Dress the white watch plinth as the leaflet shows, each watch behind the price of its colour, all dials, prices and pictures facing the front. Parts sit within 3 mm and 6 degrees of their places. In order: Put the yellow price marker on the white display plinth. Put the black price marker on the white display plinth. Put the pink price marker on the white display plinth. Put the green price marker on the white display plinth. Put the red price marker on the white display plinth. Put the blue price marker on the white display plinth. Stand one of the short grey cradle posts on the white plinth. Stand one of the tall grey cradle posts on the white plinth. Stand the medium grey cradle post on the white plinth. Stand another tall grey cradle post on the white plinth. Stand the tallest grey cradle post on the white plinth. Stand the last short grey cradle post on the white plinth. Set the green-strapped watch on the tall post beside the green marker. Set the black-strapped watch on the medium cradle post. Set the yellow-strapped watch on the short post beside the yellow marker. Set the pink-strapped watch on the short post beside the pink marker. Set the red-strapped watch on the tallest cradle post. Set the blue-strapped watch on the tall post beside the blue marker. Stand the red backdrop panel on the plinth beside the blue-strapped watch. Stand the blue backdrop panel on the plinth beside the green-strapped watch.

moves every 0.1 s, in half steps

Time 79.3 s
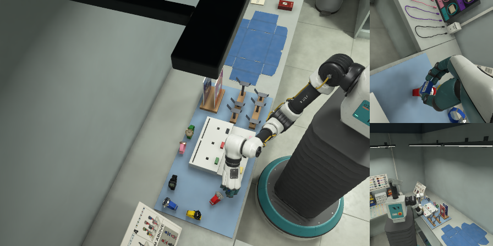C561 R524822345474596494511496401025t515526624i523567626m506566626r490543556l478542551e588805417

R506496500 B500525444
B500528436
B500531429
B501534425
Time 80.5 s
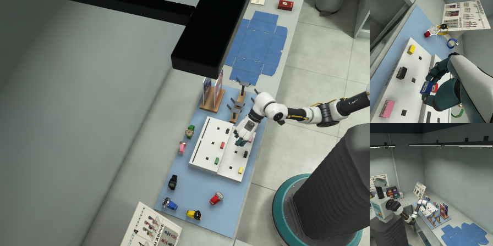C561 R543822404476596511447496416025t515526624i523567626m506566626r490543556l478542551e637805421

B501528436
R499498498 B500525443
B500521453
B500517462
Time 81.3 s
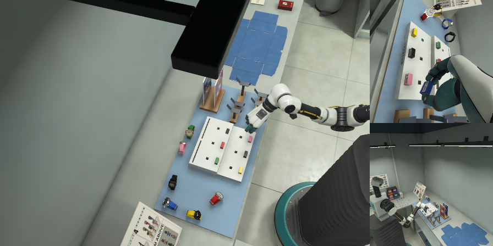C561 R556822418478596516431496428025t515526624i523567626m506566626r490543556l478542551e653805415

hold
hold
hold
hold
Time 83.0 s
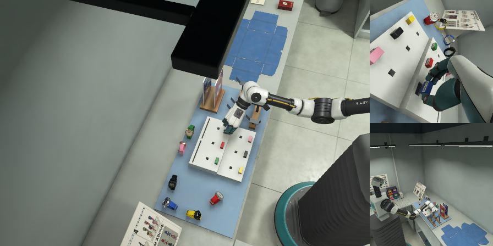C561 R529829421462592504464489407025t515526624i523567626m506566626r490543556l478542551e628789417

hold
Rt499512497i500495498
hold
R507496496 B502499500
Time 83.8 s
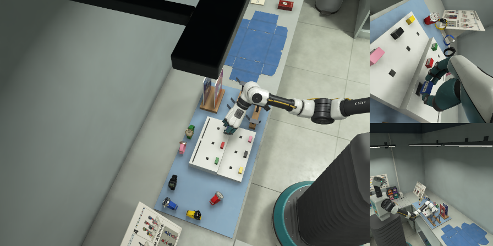C561 R529829421461592505463489408025t514526624i524566625m506566626r490543556l478542551e629792418

R513496494 B507498500
hold
hold
hold
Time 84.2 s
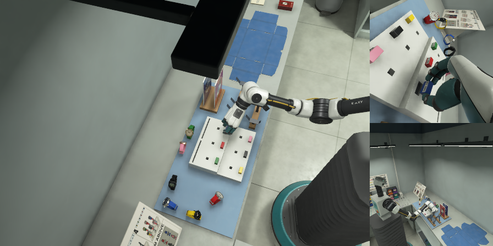C561 R529829421461592505463489408025t514526624i524566625m506566626r490543556l478542551e629794419

hold
hold
hold
R502498499497496497500t501512497m499492497
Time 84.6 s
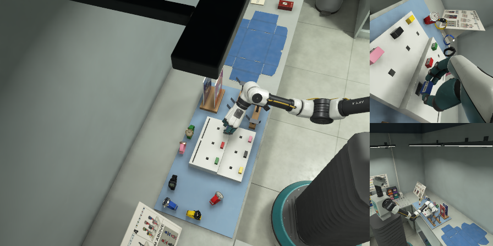C561 R529829421462592505463489408025t514526624i524566625m506566626r490543556l478542551e628793419

R502498499496494495500
R502498499496492495500
R502500499495492494500
R502500499495492494500
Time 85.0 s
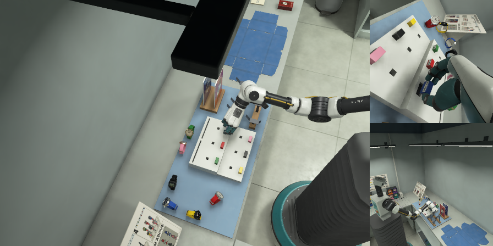C561 R529830421465594500468487406025t515526624i524566625m506566625r490543556l478542551e626790420

R500500500495492494500
R500502497
R502502499
R503504497
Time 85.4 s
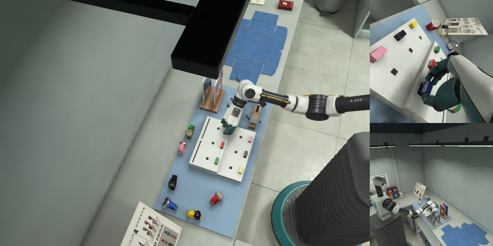C561 R529831421467594496471486405025t515526624i524566625m506566625r490543556l478542551e623788421

R503502497
R506500498
R507500499
R508500501
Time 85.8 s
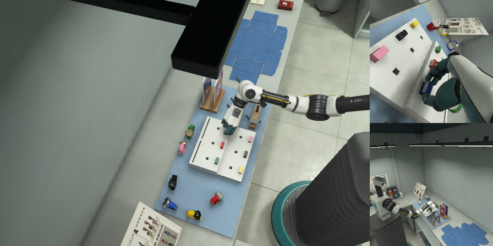C561 R529831421467594496471486405025t515526624i524566625m505566625r490543556l478542551e624788421

R508500501
R504500502500500494500
R500500500501500486500
R496498498501500480500
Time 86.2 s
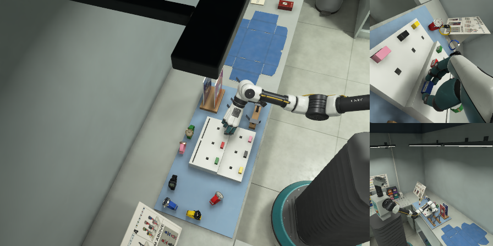C561 R530832422470595496471487405025t515527624i524566625m505566626r490543556l478542551e622787420

R496498498503500479500
R496498498503500482500
R497498497503500485500t502510498i499496499m500493497
R497498497502500490500t501507499i500497500m500493498
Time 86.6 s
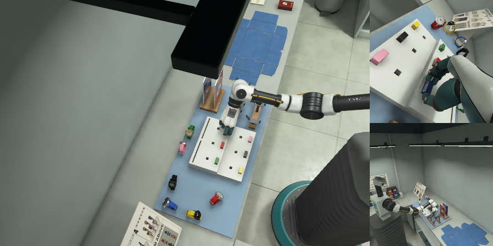C561 R529833422485599497469493405025t515527624i524566625m505566625r490543556l478542551e614779418

R497500497
Rm500494498
Rt500510498m500493498
Rt500511497i499496498m500493497
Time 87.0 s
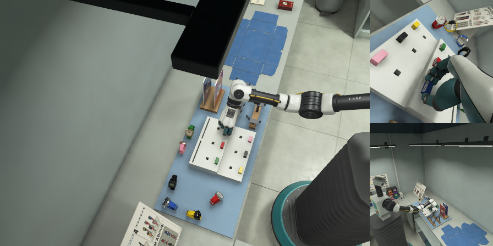C561 R529833421487599498469494405025t515526624i525566625m505566626r490543556l478542551e612777417

Rt500512497i499495498m500492497
Rt500509498i499496499m500494498
Rt500503500i500499501m500498500
Rt500499500i500501501m500501500
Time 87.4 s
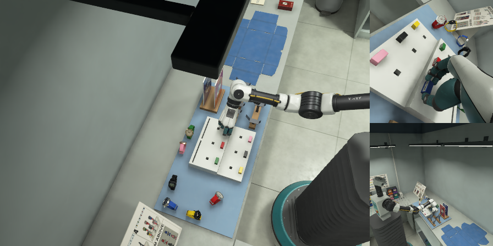C561 R529833422487599498469494405025t515527624i525566625m505567626r490543556l478542551e612777417

Rt500496500i500503500m500503500
Rt500495500i500505500m500505500
Rt500493500i499507500m500507500r500500503l500498504
Rt500493501i499505500m501504500r500499503l500499503
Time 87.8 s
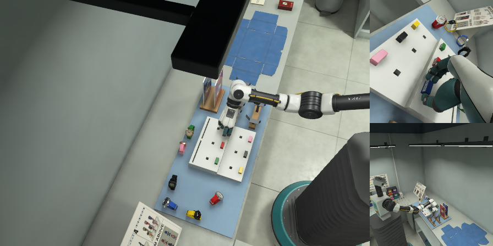C561 R529833421487599498469494405031t516525624i525570625m505571626r490543556l478542551e612777417

Rt499493501i499502500r500498507l501498506
R503496497t499494501r500499503l501500504
R504486499t499495500
R507476499r500500502l500500502
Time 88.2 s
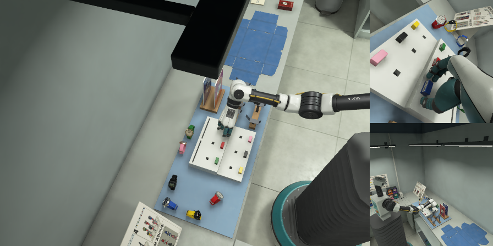C561 R529832421487599498469494405041t515518625i524573626m506574626r490541561l479540557e613778417

R520470501t500501500r500500503l500500502
R539474503501500502500t501503500r500500502
R563482506t501504500r500500502l500500501
R580488507503502503500
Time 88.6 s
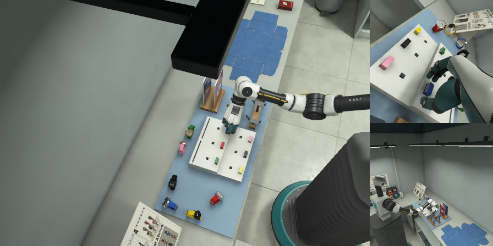C561 R534828422486599499469494405040t515519625i524573626m506574626r490541564l478540559e621786421

R587492509503502503500r500500502
R584492509503502503500r500499501l501499501
R568494505
R548494501501500502500
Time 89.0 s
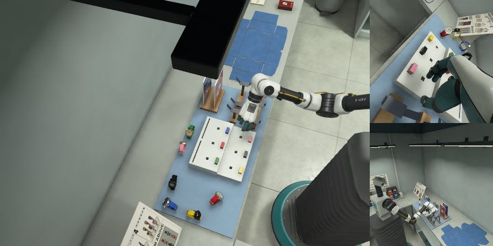C561 R551827425483599501468496405038t515520625i524573626m506574626r490540566l479539560e639796428

R526496499
hold
hold
hold
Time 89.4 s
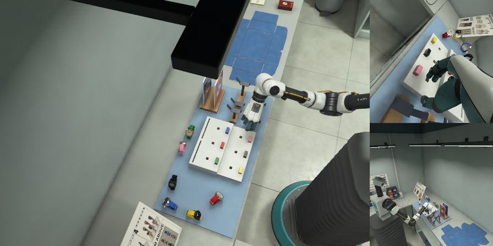C561 R555826425483599502468496405038t515520625i524573626m506574626r490540566l479539560e643797430

hold
hold
Rt499496501i499505501m500495497
Rt499487502i497515502m499482487
Rt500476500i496525500m499475471
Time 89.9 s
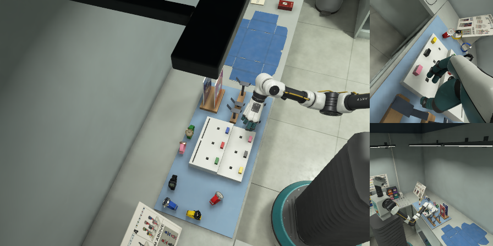C561 R555826425483599501468496405042t514516626i523579627m506567622r490540566l479539560e643797430

Rt501473498i495526497m500476456
Rt501479497i494518496m501487466
Rm501498482
Ri497502499m500499494
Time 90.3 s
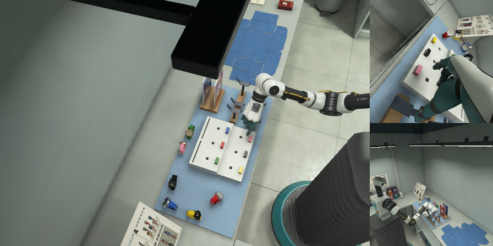C561 R555826425483599501468496405071t515489623i516606624m506544579r490540566l479539560e643797430

Ri499500500m500500495
hold
Rm500500498
Rt500505501i500498501
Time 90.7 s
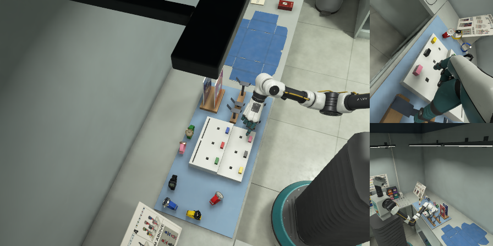C561 R555826425483599501468496405072t515488623i515606624m506544574r490540566l479539560e643797430

R503494500t500517502i500488502
R507492505501500502500
R511488509501502502500t500513500i500486500
R512484511503502503500t500509500i500489500
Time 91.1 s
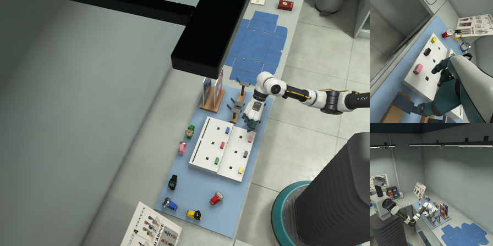C561 R556825427482598502467496406047t516505625i515590625m506544574r490540566l479539560e644797432

R515480514503502503500t499511500i500489500
R517480517504502505500t500513500i500488500
R516478518504502505500t500511500i500488500
R516478518505502503500t500500499i500498500
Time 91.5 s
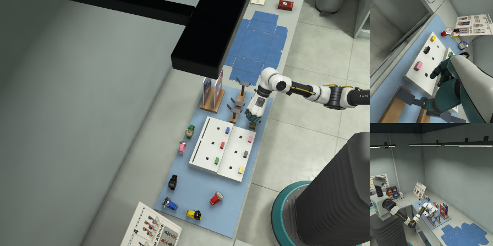C561 R559821431479598505466498406026t515518625i515576625m506544574r490540566l479539560e649795437

R514480517504502502500t500504499i500494499m500500498r500500499l500500498
R515484514503502503500t500502500i500497500m501500500r500500501l500500499
R513490512503502503500t500503500i500494500m500500499r500501500
R511496509t500499500i500500501m500500501r500500501l500500501
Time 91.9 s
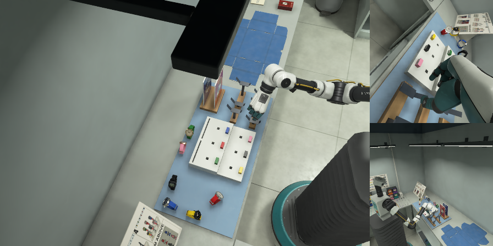C561 R562819434478597508465499406023t515520624i515573625m507544574r490540566l479539559e653794442

R505502506501500502500t500501500i499500500
R503510503i500501500
R503516500
R503518497
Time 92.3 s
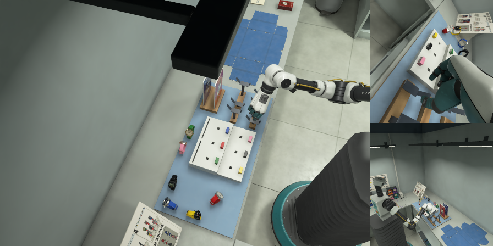C561 R562822435477597508465500406023t515521624i515573626m506544574r490540566l479539560e654794443

R502518499
R500518497
R500518497
R500516497
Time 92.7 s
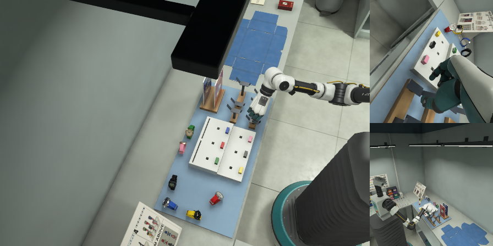C561 R562826435477597508465499406023t515521624i515573626m506544574r490540566l479539560e655795441

R502512499
R502508499
hold
hold
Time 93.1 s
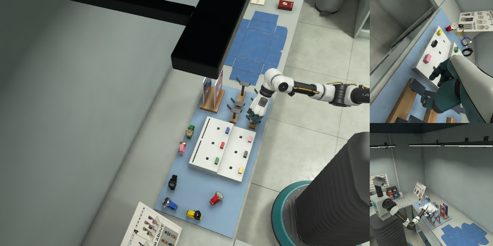C561 R562828436477597508465499406023t515521624i515573626m506544574r490540566l479539560e655796440

hold
R502518496
R502536496
R502542496502498499500
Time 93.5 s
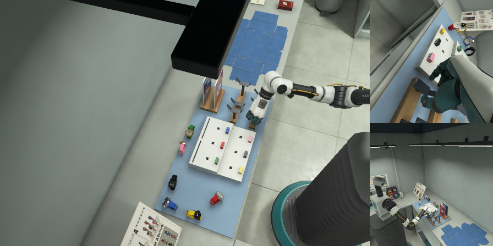C561 R563833435477597508465500406023t515521624i515573626m506544574r490540566l479539560e655797439

R502536499
R502526499500500500500
R500514497
R500504497
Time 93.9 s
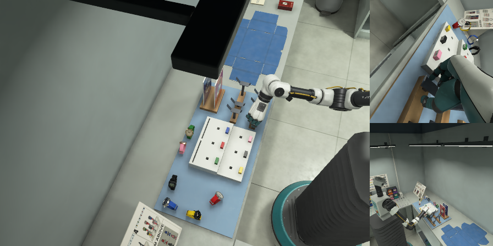C561 R563839435478597508465500406023t515521624i515573626m506544574r490540566l479539560e655798436

hold
hold
Rt500505500i500494500
hold
Ri500494500
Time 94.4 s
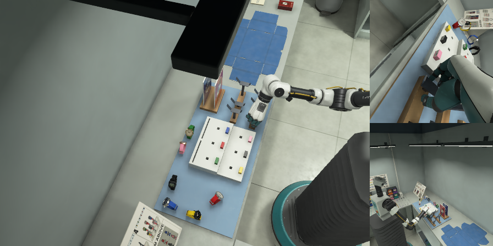C561 R563839435478597508465500406017t515524624i515569626m506544574r490540566l479539560e655798436

Rt500504500i500494500
Rt500504500i500494500
Ri500494500
Rt499504500i500494500
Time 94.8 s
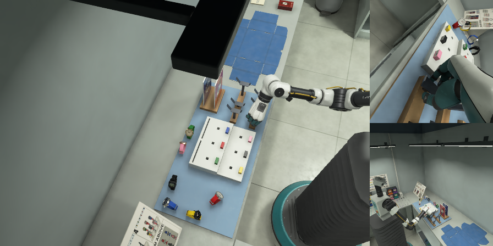C561 R563839435478597508465500406010t516528624i515563626m506544574r490540566l479539560e655798436

Rt499504500i500494500
Rt500504500i501493500
Rt501503499i501495498
Rt501507498i501492497m500500498r500501498l500501498
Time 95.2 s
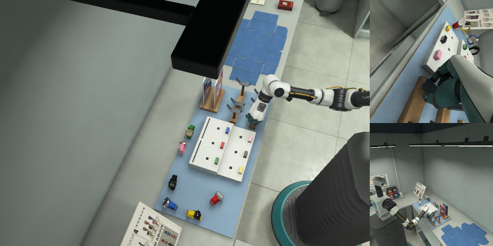C561 R563839435478597508465500406007t515529625i516559627m506544574r490540566l479539560e655798436

Rt501512496i502489495m500500497r500500497l501500497
R502488499l501501497
R502472499t501512497i502490497m500500497r500500497l501501497
R498462494m500500497r500500497l501500498
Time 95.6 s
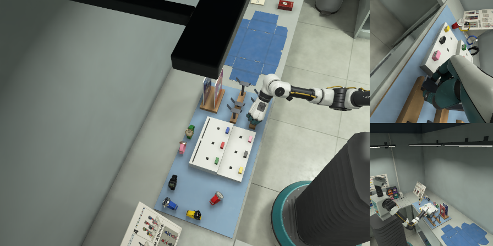C561 R563838435478597508465500406003t516532624i516557625m506544571r490540564l479540557e655798437

R493462485502500499500t500510498i501489497m500500497r500500497l500500498
R480466464500500497500t500508498m500500497r500500497l500500498
R465472443500502494500
R450476427502502493500t501509497m500500497r500501497l500501498
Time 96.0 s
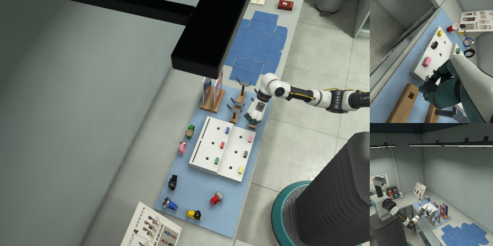C561 R559830429479597508465501406002t515533624i516556625m506544567r490540560l479540554e649799432

R444478416502504493500
R445480415502504493500
R447480414502504493500t501510497m500500497r499501498l500501498
R448480415503502495500
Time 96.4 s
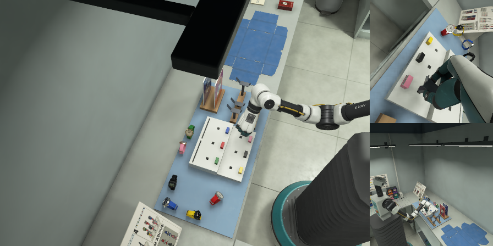C561 R547827412485598510463504407002t515533624i516556625m507544565r490541557l479541552e634799412

R448480415503502495500
R456484427503502495500m500501499r500502499
R466486442503502495500
R480490464
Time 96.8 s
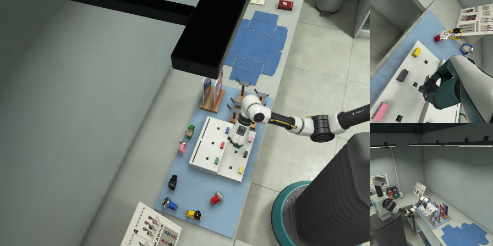C561 R537824397490599512462507408003t515533624i516556625m507545563r490543556l478542551e622793397

R494492484
R502496496
hold
hold
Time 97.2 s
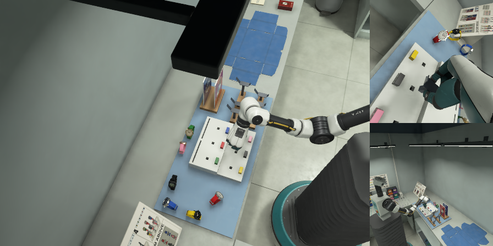C561 R536823395490599512462508408003t515533624i516556625m507545563r490543556l478542551e621793396

B497501501
B491503503
B487504504
B490503503
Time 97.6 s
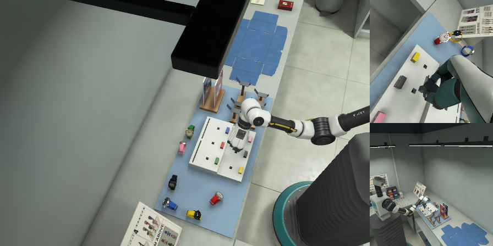C561 R538824393490599512462508408003t515533624i516556625m507545563r490543556l478542551e624793394

hold
hold
hold
hold
